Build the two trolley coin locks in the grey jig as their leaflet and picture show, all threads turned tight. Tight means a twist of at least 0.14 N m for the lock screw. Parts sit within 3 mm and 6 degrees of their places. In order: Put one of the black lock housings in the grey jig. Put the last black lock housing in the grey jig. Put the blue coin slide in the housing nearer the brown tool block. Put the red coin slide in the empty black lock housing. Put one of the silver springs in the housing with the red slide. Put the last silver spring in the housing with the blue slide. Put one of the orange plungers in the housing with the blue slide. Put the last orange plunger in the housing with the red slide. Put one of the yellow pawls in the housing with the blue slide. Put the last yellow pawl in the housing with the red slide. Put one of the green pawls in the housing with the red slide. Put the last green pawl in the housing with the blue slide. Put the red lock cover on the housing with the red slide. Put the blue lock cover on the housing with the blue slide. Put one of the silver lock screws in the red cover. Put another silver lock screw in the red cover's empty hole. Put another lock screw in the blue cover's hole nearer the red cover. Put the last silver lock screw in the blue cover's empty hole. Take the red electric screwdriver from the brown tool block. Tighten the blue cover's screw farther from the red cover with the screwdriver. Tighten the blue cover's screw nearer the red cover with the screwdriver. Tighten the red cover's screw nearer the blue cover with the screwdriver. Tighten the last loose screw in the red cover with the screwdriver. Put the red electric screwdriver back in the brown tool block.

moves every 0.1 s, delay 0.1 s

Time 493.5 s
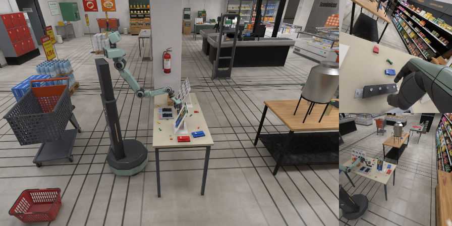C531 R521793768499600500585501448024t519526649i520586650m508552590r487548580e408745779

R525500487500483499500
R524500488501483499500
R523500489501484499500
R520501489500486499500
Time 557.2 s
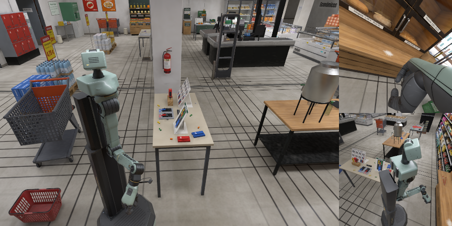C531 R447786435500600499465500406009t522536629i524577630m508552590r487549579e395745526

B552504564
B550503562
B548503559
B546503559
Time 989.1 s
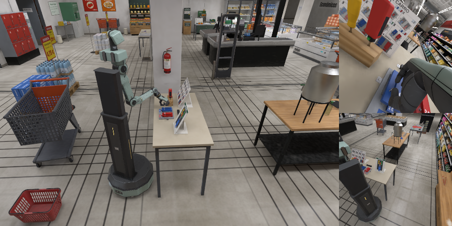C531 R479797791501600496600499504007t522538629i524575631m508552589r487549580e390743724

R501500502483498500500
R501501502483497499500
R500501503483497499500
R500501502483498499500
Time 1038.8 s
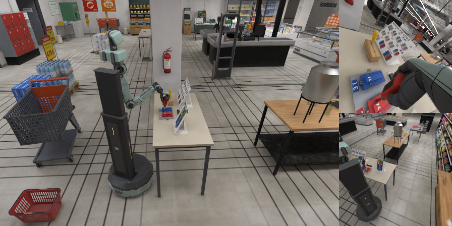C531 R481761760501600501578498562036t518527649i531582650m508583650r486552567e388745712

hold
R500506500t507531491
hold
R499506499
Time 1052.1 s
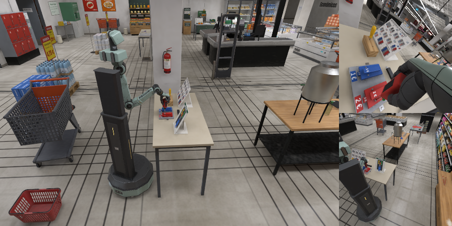C531 R481762747501600500578499562036t519527648i531581650m508583649r486552567e386745710

hold
hold
hold
Rt507531491i498485496
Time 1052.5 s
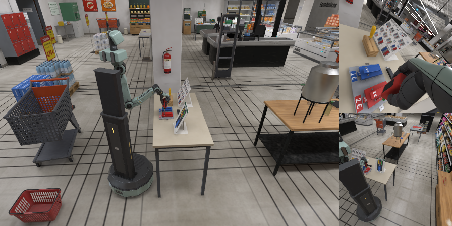C531 R481762747501600500578499562036t518527648i531581650m508583650r486552567e386745710

R500506500
hold
Rt510532491
hold
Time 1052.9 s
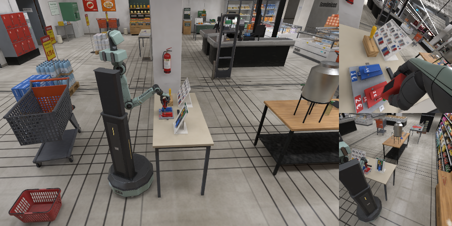C531 R481762747501600501578498563036t516527648i531580649m508583650r486552567e386745710

hold
R500506500t514533491i498489497
hold
hold
hold
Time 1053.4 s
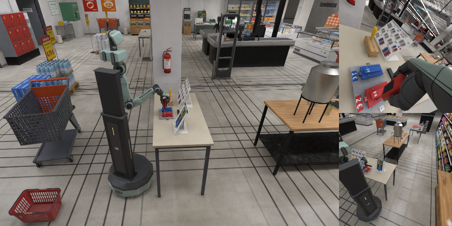C531 R481762747501600501577499564036t515526648i531579649m509583650r486553567e386745710

Rt515533491
hold
Rt516533490
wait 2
R500503500500501500500t517534490
R500500500500498500500
R500499500500493500500
R499499500500487500500
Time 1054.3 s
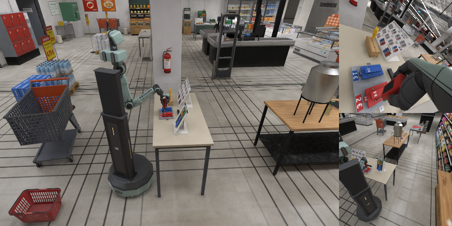C531 R481762747501600501573499568036t517526648i531580650m508583650r486552567e387745710

R499499500500485500500t515534490i497486496
R499499500500485500500
R499498500500486500500t509533490
R499498501500487501500
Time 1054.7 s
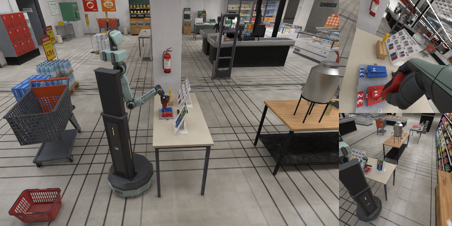C531 R481761747501600501557498582035t525527649i530582650m508581650r486552567e392744710

R499498500500489501500t504532490i499483495m500488495
R499498500500489500500t501532490
R499498500500489500500
R499498500500491501500t498532490
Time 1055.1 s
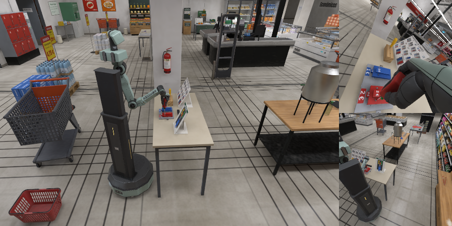C531 R481761748501600501540499592035t529527649i530583650m508580649r486552567e396743710

R499499500500494501500
hold
Rt498531490
hold
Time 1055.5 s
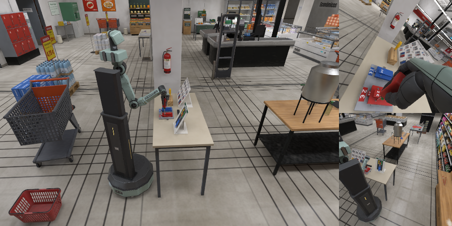C531 R481761748500600501531499595035t526527649i530583650m508580649r486552567e399743710

hold
hold
Rt499531491
hold
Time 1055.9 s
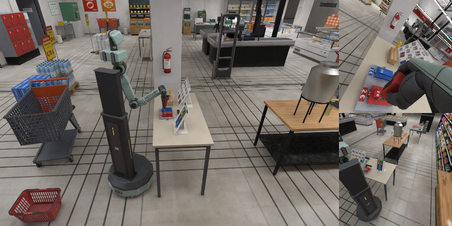C531 R480761748500600501531499595035t524527649i530582650m508581649r486552567e399743710

hold
R500498500
R500497500t500531491
R500495500
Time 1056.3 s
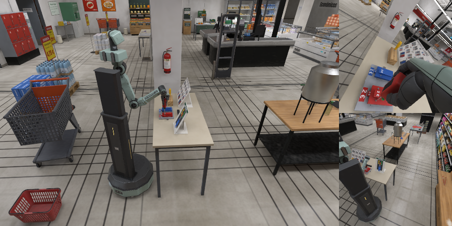C531 R481761748500600501531499595036t522527649i530582650m508582649r486552567e400743710

R500493499
R499491499
R499490500t500531491i499484496
R500488502500502500500
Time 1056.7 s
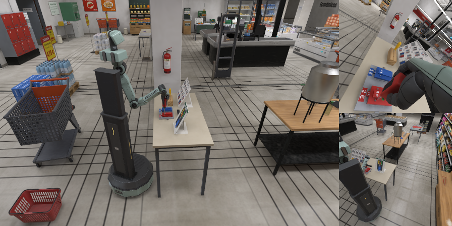C531 R480758747500600501531499595036t521527649i531582650m508582649r486552567e401742710

R501486504500505500500
R502484510500508500500
R503483518500511500500
R505485528500514500500
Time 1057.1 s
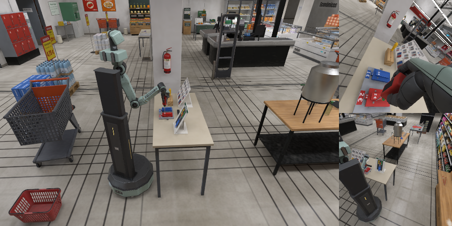C531 R481752751500600501540499592036t520527649i531581650m508582650r486552567e402742712

R507490536500516500500
R508494541500517500500
R509497543500518499500
R509498543500518499500
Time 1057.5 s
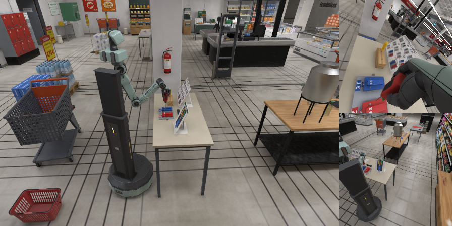C531 R484748767500600500561500579036t520527649i531581650m508582650r486552567e404741718

R508499543500518499500
R508499544501519499500
R509499544501519499500
R509499544500518499500
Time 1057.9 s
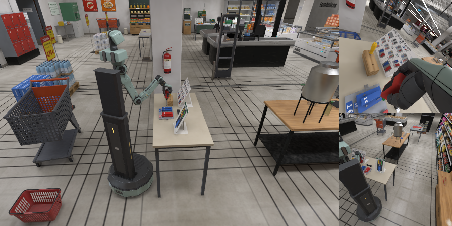C531 R488748784500600500579500561036t520527649i531581650m508583650r486552567e405739725

R509499544500518499500
R509499544500519499500
R509498543501519499500
R508498541501517499500
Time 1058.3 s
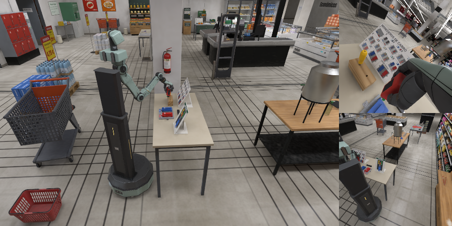C531 R492748806500600500594500533036t520527649i531581650m508583650r486552567e411733742

R508499539500516500500
R507499535500515500500
R507499531500513499500
R506499527500511499500
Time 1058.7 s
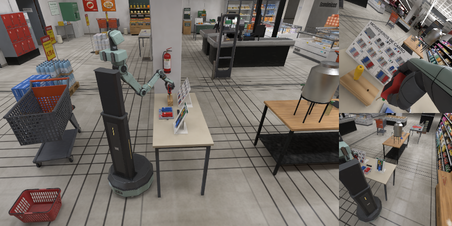C531 R495748820500600500599500512036t520527649i531581650m508583650r486552567e414726753

R504498523500510499500
R503498519500508500500
R503499515501506500500
R502502508501504499500
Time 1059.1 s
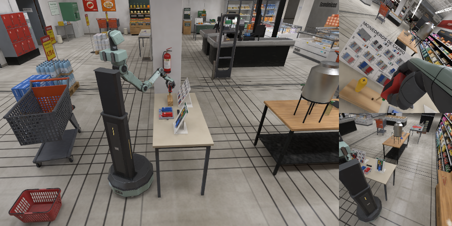C531 R497748831500600500600500496036t520527649i531581650m508583650r486552567e417718763

R500505502
R499504499500500500500
hold
hold
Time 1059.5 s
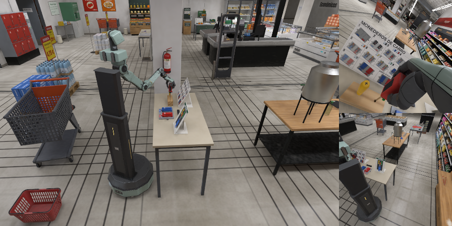C531 R498750833501600500600499492036t520527649i531581650m508583650r486552567e417717765

R500498500
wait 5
R500498500
hold
hold
hold
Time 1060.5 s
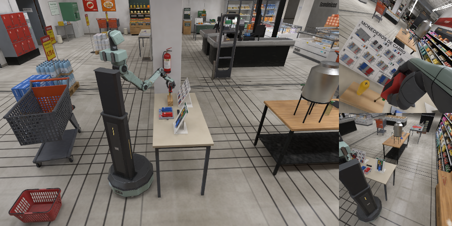C531 R498750833501600500600499493036t520527649i531581650m508583650r486552567e417717765

R500503499
R501508499
R501509499
R500507499
R499508499
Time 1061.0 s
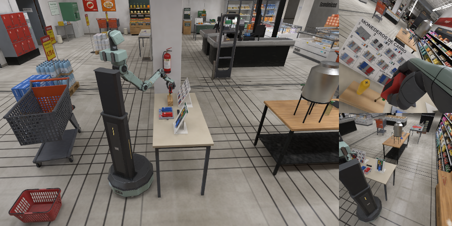C531 R498753833501600500600499493036t520527649i531581650m508583650r486552567e417718764

R499510500
R499514500
R499518499
R498526498
